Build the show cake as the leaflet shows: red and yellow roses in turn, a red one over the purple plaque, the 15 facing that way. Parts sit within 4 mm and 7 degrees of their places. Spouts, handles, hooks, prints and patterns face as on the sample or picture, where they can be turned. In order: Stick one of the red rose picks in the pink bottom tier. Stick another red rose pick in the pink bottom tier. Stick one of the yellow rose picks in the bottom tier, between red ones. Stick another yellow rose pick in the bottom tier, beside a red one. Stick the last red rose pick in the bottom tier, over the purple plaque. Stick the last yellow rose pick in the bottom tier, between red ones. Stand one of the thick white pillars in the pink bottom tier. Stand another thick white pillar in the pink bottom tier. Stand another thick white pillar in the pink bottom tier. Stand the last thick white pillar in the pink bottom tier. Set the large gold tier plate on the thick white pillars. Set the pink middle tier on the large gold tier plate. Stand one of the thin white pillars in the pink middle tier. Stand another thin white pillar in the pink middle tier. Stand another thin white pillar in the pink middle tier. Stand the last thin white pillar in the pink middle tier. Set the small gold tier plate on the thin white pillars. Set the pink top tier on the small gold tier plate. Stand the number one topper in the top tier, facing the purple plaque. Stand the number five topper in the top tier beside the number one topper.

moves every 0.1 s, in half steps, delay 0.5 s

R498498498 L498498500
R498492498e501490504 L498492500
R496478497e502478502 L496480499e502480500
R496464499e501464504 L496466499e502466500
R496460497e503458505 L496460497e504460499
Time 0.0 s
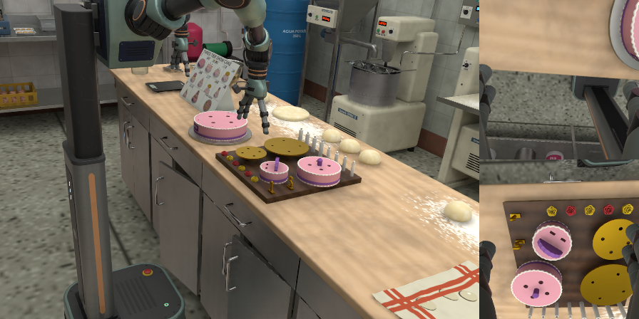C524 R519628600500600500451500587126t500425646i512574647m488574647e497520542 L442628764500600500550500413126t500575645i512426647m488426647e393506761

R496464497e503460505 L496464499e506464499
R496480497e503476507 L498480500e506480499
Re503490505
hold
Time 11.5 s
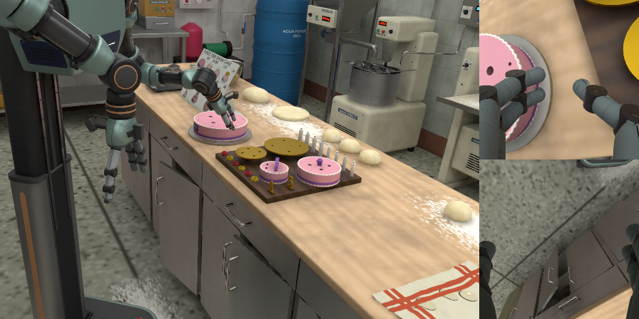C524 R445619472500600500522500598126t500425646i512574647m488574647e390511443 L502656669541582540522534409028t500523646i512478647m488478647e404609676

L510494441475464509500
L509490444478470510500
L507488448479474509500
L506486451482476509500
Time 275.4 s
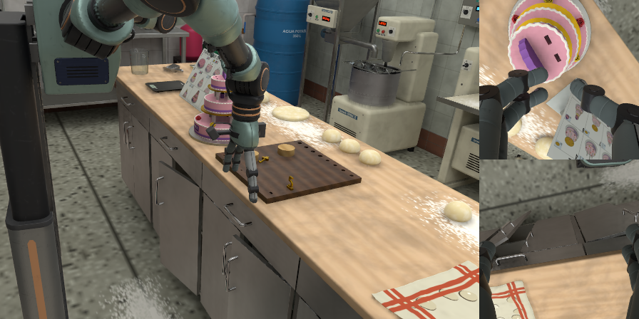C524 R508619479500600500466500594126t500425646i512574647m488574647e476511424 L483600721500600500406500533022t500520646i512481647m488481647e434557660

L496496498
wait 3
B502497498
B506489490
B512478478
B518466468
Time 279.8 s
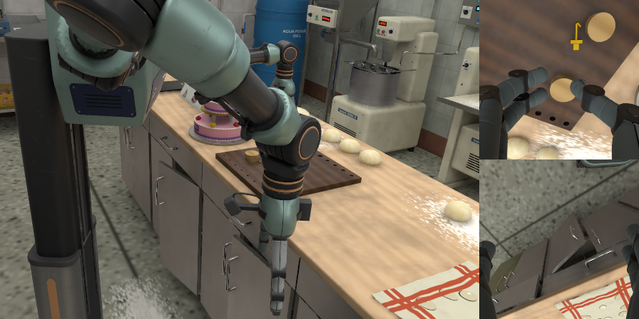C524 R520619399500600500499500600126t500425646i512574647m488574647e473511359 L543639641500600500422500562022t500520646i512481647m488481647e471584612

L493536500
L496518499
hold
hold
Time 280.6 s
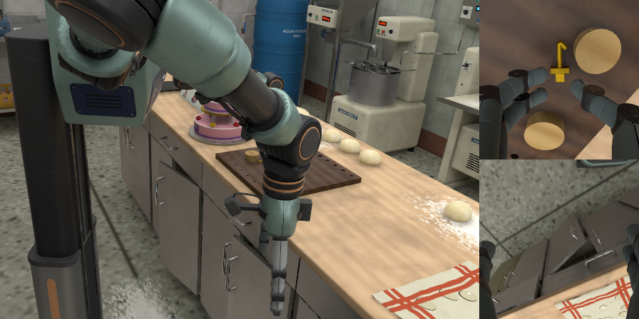C524 R520619399500600500499500600126t500425646i512574647m488574647e473511359 L535665642500600500422500562022t500520646i512481647m488481647e464591609

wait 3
L505514494500498500500
L513530490500494500500
L520534487500490500500
L519532489500490500500
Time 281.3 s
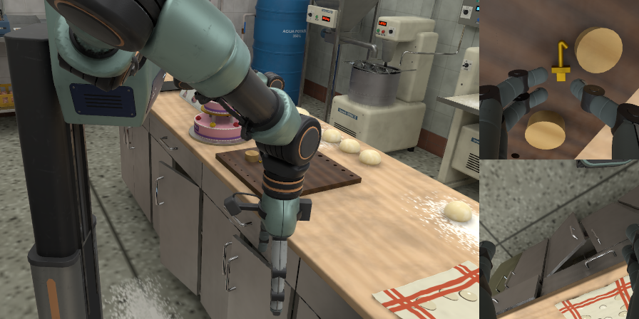C524 R520619399500600500499500600126t500425646i512574647m488574647e473511359 L535665642500600500422500562022t500520646i512481647m488481647e464591609

L510524493
L500516497
L496508499
L496508499
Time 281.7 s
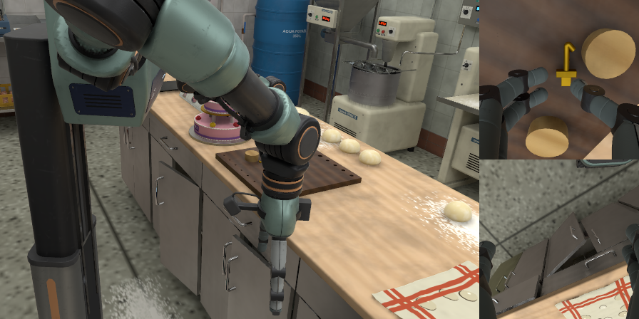C524 R520619399500600500499500600126t500425646i512574647m488574647e473511359 L537669641500600500420500560022t500520646i512481647m488481647e467593606

L500508497
L505506494
L511506489t500502500
L515506487
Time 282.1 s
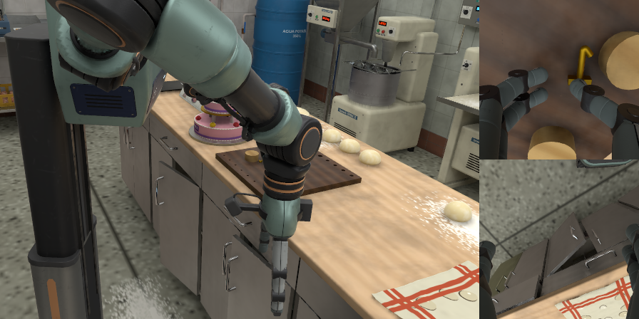C524 R521619399500600500499500600126t500425646i512574647m488574647e473511359 L540674640500600500418500557021t500519645i512481647m488481647e472595602

L515506487t500502501
L515506487
L514506488
L511504489
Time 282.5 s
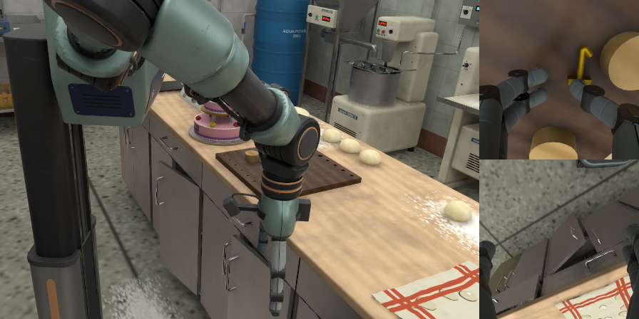C524 R520619399500600500499500600126t500425646i512574647m488574647e473511359 L540674639500600501418499557021t500519645i512481647m488481647e474595601

L506496492
L497488498
L480482500
L462480496t500499500
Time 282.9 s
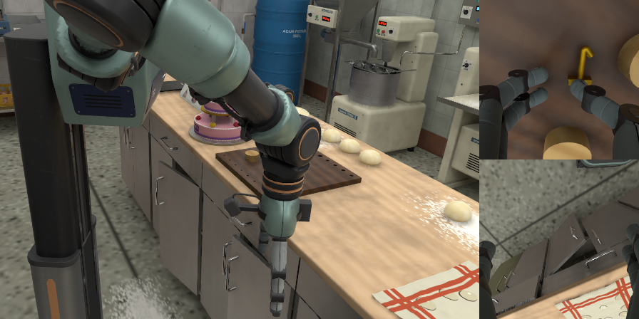C524 R520619399500600500499500600126t500425646i512574647m488574647e473511359 L545674636499600501418499557022t500520645i512481647m488481647e477595599

L455484493
L460486492
L476490495
L491496498
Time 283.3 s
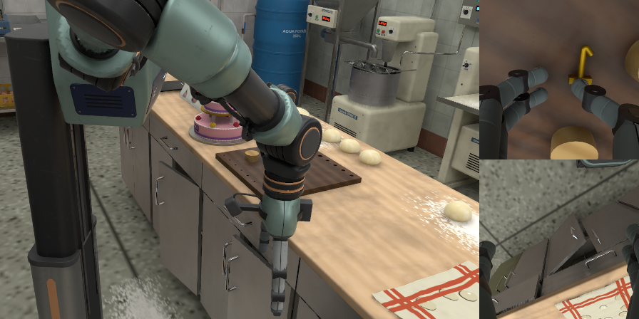C524 R521619399500600500499500600126t500425646i512574647m488574647e473511359 L546673635499600500418499557023t500521646i512481647m488481647e478596599

hold
hold
L496508499500502497500
L492518501498502496500
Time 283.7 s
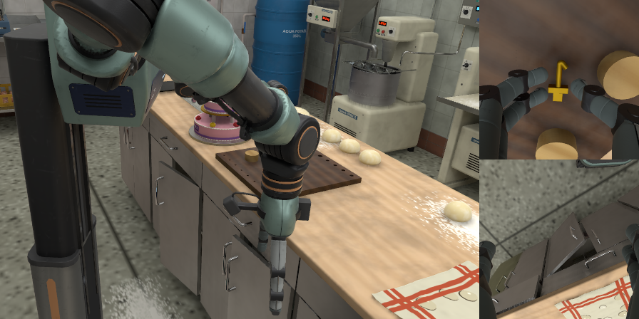C524 R520619399500600500499500600126t500425646i512574647m488574647e473511359 L537670634500600500418500557023t500520646i512481647m488481647e466596604

L493524502497502498500
L497526500
L501522498
L501516498
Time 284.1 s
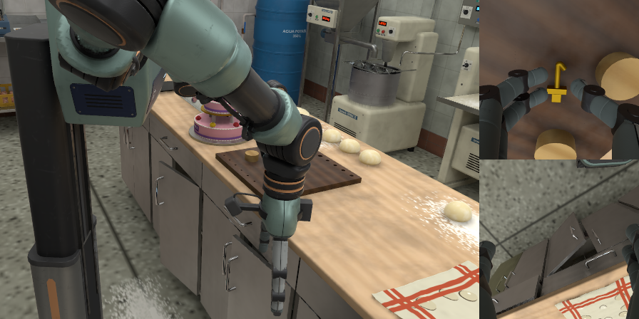C524 R521619399500600500499500600126t500425646i512574647m488574647e473511359 L537670634500600500418500557022t500520646i512481647m488481647e465596604

L498506499
hold
hold
hold
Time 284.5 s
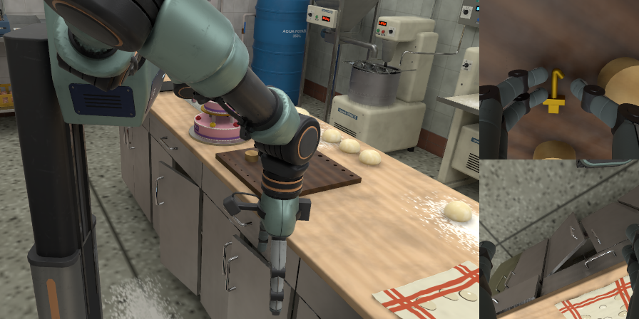C524 R520619399500600500499500600126t500425646i512574647m488574647e473511359 L536676634502600498419502558022t500520646i512481647m488481647e465597603

Lt500495500i500505500m500505500
L498506499
L498506499t500495500i500505500m500505500
Lt500494500i500505500m500505500
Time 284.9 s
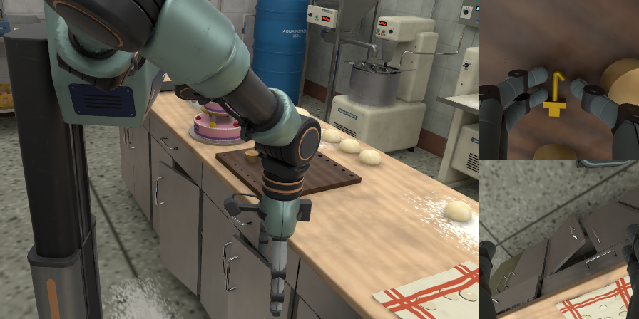C524 R520619399500600500499500600126t500425646i512574647m488574647e473511359 L537677634501600499419502558022t500520646i512481647m488481647e466597602

Li500505500m500505500
Lt500494500i500505500m500505500
Lt500494500i500505500m500505500
L500504497t500494500i500505500m500505500
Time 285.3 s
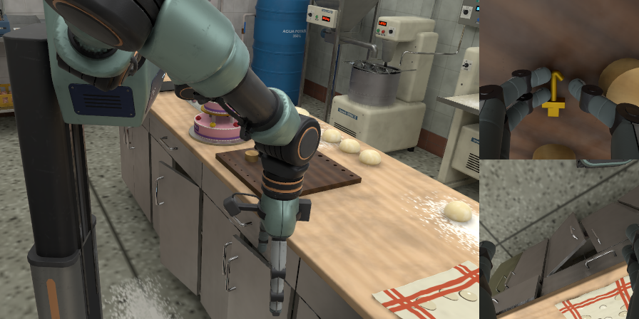C524 R520619399500600500499500600126t500425646i512574647m488574647e473511359 L536677634501600499419501558016t500518646i512485647m488485647e467597602

L500494497t500494500i500505500m500505500
L498482499t500496498i500503499m500503499
L497470500t500495496i500505497m500503497
L496464499t500493497i500506498m500506498
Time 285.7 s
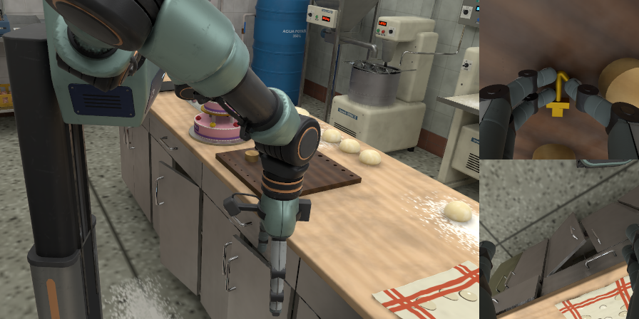C524 R520619399500600500499500600126t500425646i512574647m488574647e473510359 L536677634501600499419501558007t500514646i512490647m488490647e467597602

L494466498t500494498i500505498
L497470498t500494499i500505499m500505499
L498480499t500494498i500505498m500505498
Lt500493497i500505498m500505498
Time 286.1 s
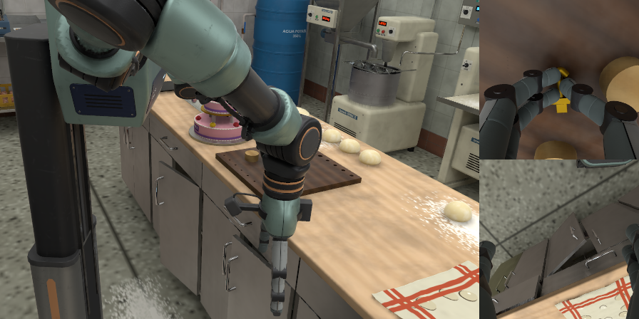C524 R521619399500600500499500600126t500425646i512574647m488574647e473511359 L537674634501600499419502558000t500508645i512494647m488494647e466597603

Lt500493496i500506497m500506497
Lt500495498i500505498m500505498
Lt500499499i500502499m500502499
L500500503501506498500t500504500i500496500m500496500
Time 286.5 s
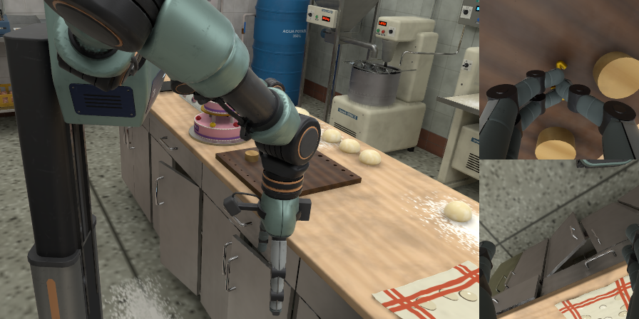C524 R520619399500600500499500600126t500425646i512574647m488574647e473511359 L537668634502600499419502558000t500505644i512497646m488497646e463595606

L502504504501514498500t500513501i500486501m500486501
L504506505500516500500t500519501i500485500m500485500
L504506505500514500500t500517501i500482501m500482501
L504504505502514501500
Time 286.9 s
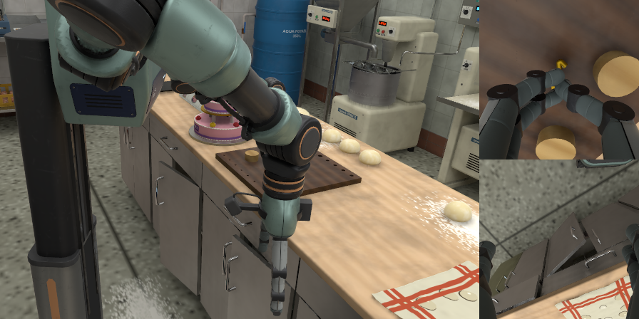C524 R520619399500600500499500600126t500425646i512574647m488574647e473511359 L537668634501600499419502558000t500505644i512497646m488497646e463594606

L502504507502516501500
L504504505500516500500t500501500
L504504505500516500500i500499500
L504504505501516498500
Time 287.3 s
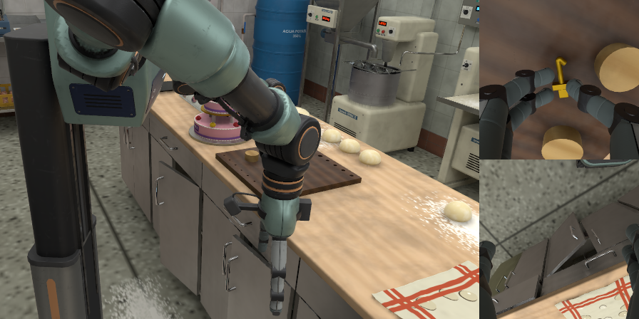C524 R520619399500600500499500600126t500425646i512574647m488574647e473511359 L538669635502600499425502566017t500519645i512485646m488485646e464595606

L504504505501514498500
L500502503502508501500
hold
L498498499
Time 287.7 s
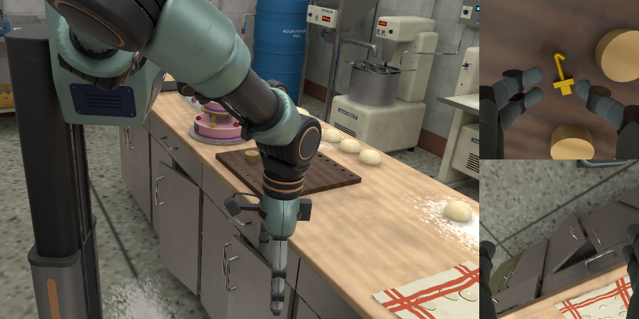C524 R520619399500600500499500600126t500425646i512574647m488574647e473511359 L539670636501600499433502574033t500526645i512476647m488476647e467595604

hold
hold
L494502501498494499500
L493506502498488499500
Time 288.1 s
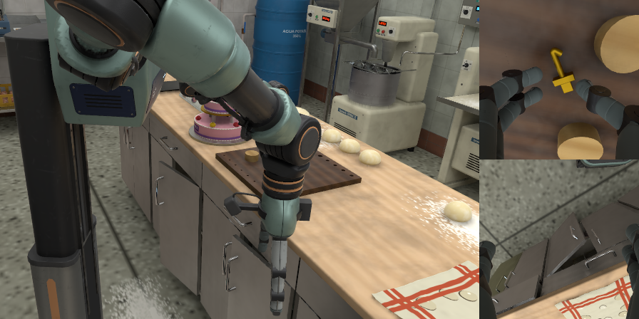C524 R520619399500600500499500600126t500425646i512574647m488574647e473511359 L540671637501600499439501579033t500526645i512476647m488476647e469595603

L492510504500484500500
L493514502500484500500
L494518501500490500500
L497520500501496498500
L498512499
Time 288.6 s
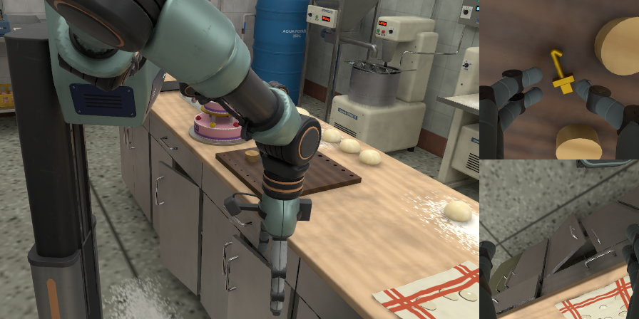C524 R520619399500600500499500600126t500425646i512574647m488574647e473511359 L539672637501600499437502578033t500526645i512476647m488476647e469595603

L498502499500500500500
hold
hold
Lt500496500i500504500m500505500
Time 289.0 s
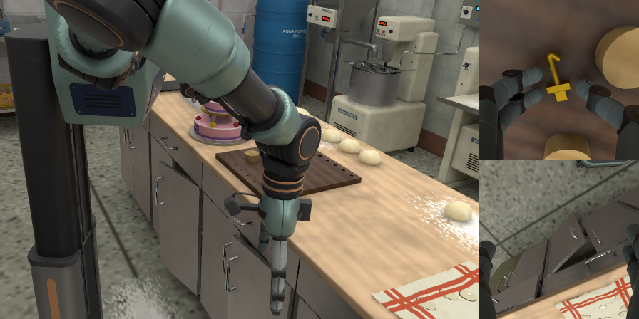C524 R520619399500600500499500600126t500425646i512574647m488574647e473511359 L538676638501600499430502571033t500526645i512476647m488475647e470596603

Li500505500m500506500
Lt500496500i500505500
Lt500496500i500505500m500504500
Lt500496500
Lt500497499i500502499m500503499
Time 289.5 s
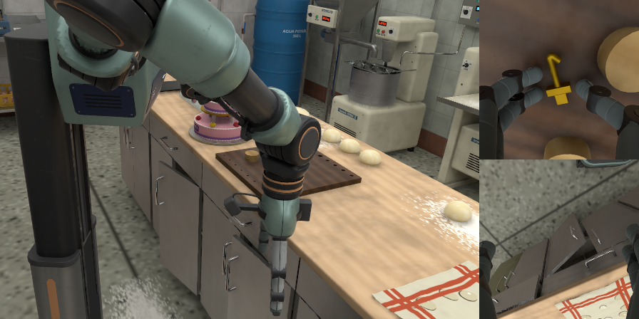C524 R520619399500600500499500600126t500425646i512574647m488574647e473511359 L539677638501600499430501571033t500526645i512476647m488475647e471596602

Lt500492497i500506498m500508497
Lt500487495i500509497m500512496
Li500508497
Lm500512496
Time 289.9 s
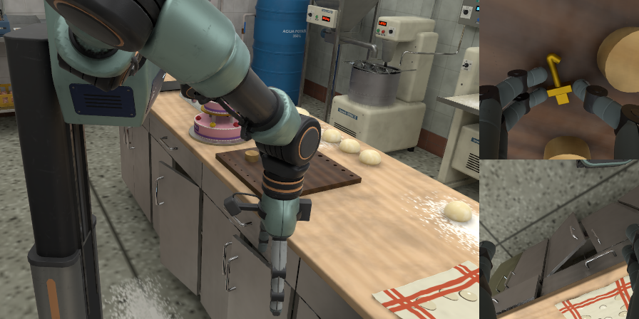C524 R520619399500600500499500600126t500425646i512574647m488574647e473511359 L538677638501600499430501571024t500522645i512481647m488481647e471596602

hold
Li500505499
Lt500490497i500504499
Lm500511497
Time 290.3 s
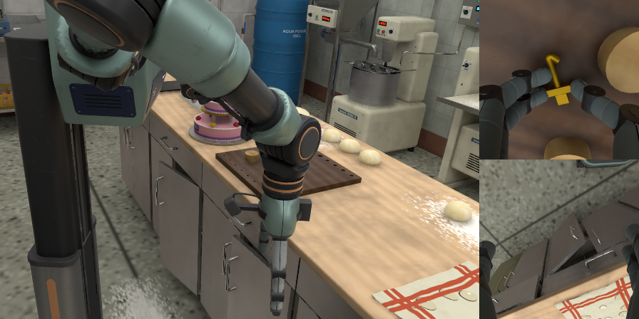C524 R520619399500600500499500600126t500425646i512574647m488574647e473511359 L539677638501600499430501571018t500519644i512486645m488482646e471596602

L497498500
L497492500t500491497
L497486500i500503499m500510497
L497478500t500493498
L497472500t500494498i500501500m500509497
L497470498i500501500m500508497
L497470498t500495498i500499500
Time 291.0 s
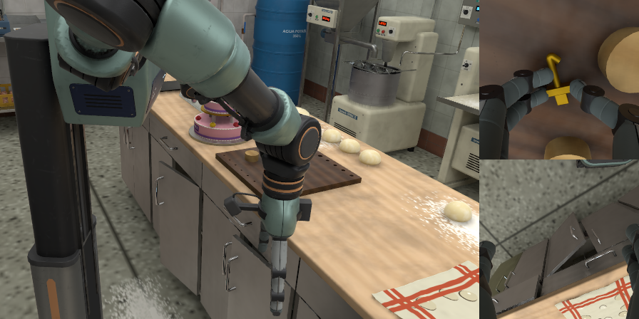C524 R520619399500600500499500600126t500425646i512574647m488574647e473511359 L539677638501600499430502571017t500519645i512486645m488482647e471596602

L498480499
Lt500495499
L498498499m500509497
Lt500494498i500502499
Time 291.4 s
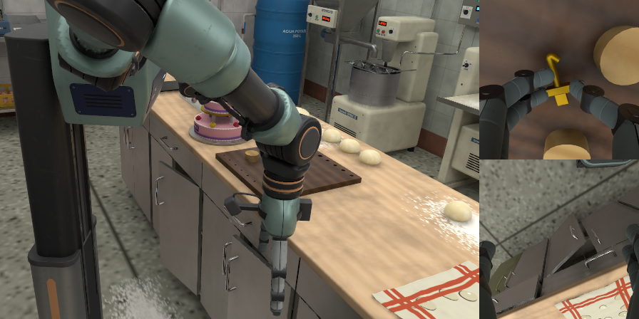C524 R520619399500600500499500600126t500425646i512574647m488574647e473511359 L538672638501600499430502571017t500519645i512487645m488482647e468595604

hold
L495494496508506503500
L492488491517514508500i500502500
L489486481527524514500
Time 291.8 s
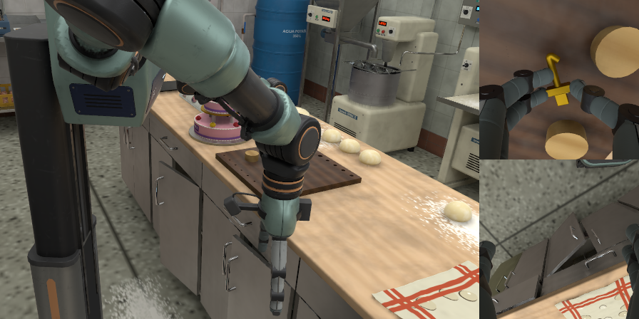C524 R520619399500600500499500600126t500425646i512574647m488574647e473511359 L538669638501600499430501571018t500519645i512486645m488482647e467594605

L487488477537532518500
L487488475541540522500
L486488472543544523500
L486490472543544526500i500501500
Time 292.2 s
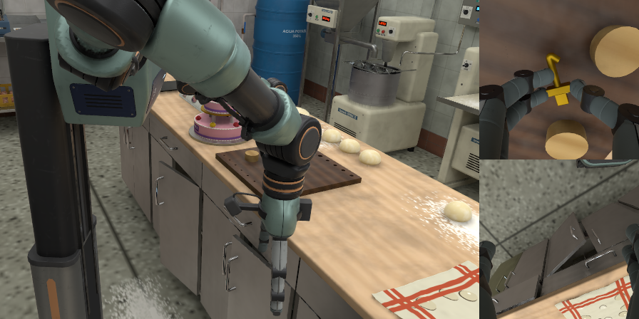C524 R520619399500600500499500600126t500425646i512574647m488574647e473511359 L538669638500600501431499572018t500519645i512487645m488482647e467594605

L488492473543546526500
L489494469542548527500t500495499
L490496470541546529500
L490498470541546529500m500508498
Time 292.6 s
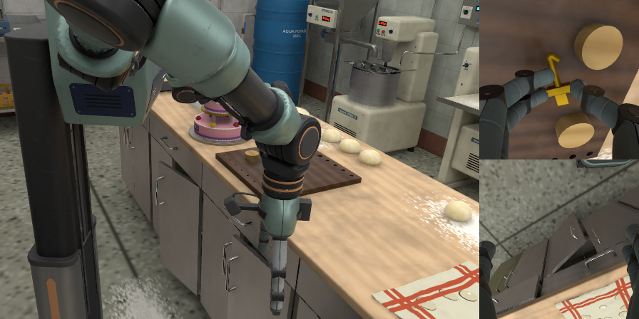C524 R520619399500600500499500600126t500425646i512574647m488574647e473511359 L536666634491596527452472583017t500519645i512488645m488482647e464601599

L493498467540548531500i500500499m500507498
L493498467541548532500t500495498i500499500m500506498
L494500465540546531500t500496499
L495502464538546532500t500497499m500506498
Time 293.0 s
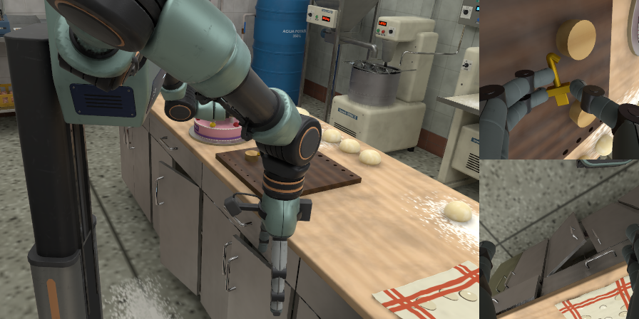C524 R520619399500600500499500600126t500425646i512574647m488574647e473511359 L534664628489580559491440579017t500519645i512487645m488482647e461611585

L496502462540546533500
L496504459540546533500
L496506456540546533500t500496499
L497504455540544533500
